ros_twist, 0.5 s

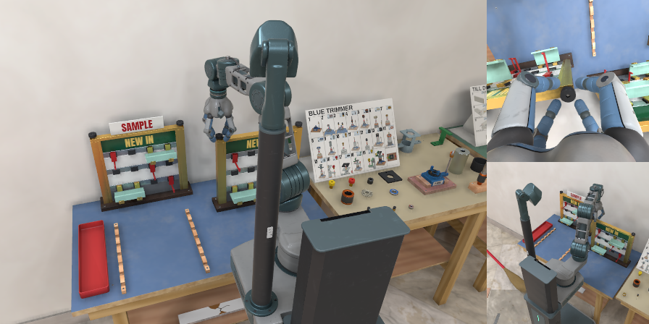R 592 119 344, 1 0 -100, 80 59 0, 45, tips 0 -32 156, 32 0 157, 0 32 157, -32 0 157. Base. Camera -700 415 1096, 80 -24 -55, -28 -96 2

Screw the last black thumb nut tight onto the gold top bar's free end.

twist: {linear: {x: -0.006, y: 0.001, z: 0.039}, angular: {x: 0.00, y: 0.00, z: 0.00}}
gripper: {position: 0.049}
thumb: {thumb_x: 0.000, thumb_y: 0.000, thumb_z: 0.000}
index: {index_x: 0.000, index_y: 0.000, index_z: 0.000}
middle: {middle_x: 0.000, middle_y: 0.000, middle_z: 0.000}
ring: {ring_x: 0.000, ring_y: 0.000, ring_z: 0.000}
cmd_vel: {linear: {x: 0.000, y: 0.000}, angular: {z: 0.000}}
